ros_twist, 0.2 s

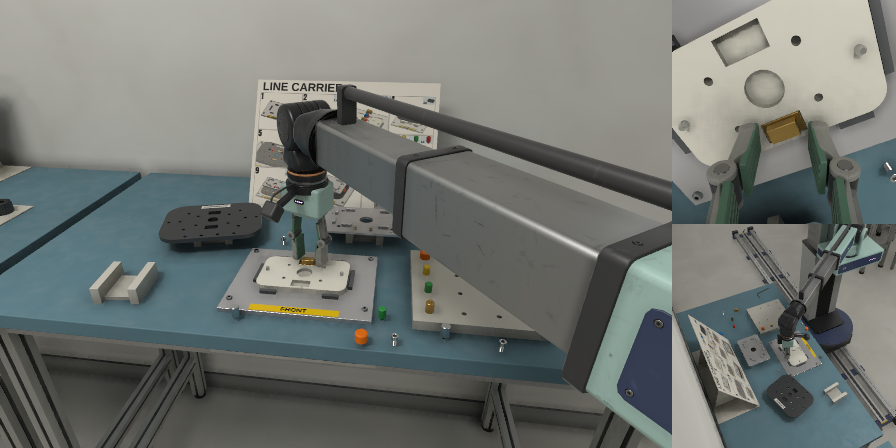R 519 -658 884, 0 0 -100, 93 -37 0, 35. Base. Camera 385 -22 1279, 12 -88 -46, -99 -14 0

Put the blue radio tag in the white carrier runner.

twist: {linear: {x: 0.000, y: 0.000, z: 0.000}, angular: {x: 0.00, y: 0.00, z: 0.00}}
gripper: {position: 0.035}
cmd_vel: {linear: {x: 0.000, y: 0.000}, angular: {z: 0.00}}
